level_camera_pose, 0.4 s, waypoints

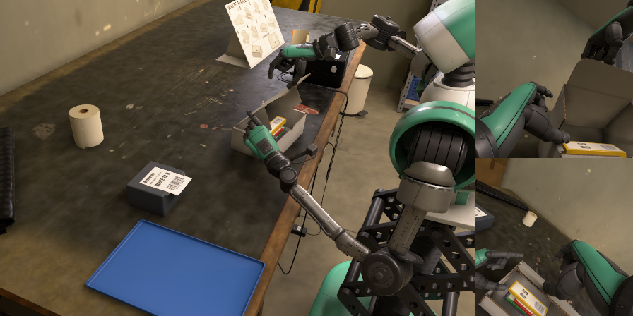R 156 498 1095, -31 95 10, -89 -33 32, 30, tips 15 16 124, 15 78 126, 6 43 74, -10 40 66, -22 39 59. L 100 625 1040, -9 19 98, 67 74 -8, 59, tips 17 3 125, 15 -98 126, 6 -44 74, -10 -40 66, -22 -39 60. Base. Camera 748, 3 59 81, 100 -5 0
R539625524469595510411467532030t500500500i500500500m500500500r500500500l500500500 L525656510491519598567574492059t500500500i500500500m500500500r500500500l500500500 B500500500

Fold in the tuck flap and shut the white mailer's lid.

R539625524469595510411467531031t500498500i500499500 L525659510491519598567574492063t496505499l501500500
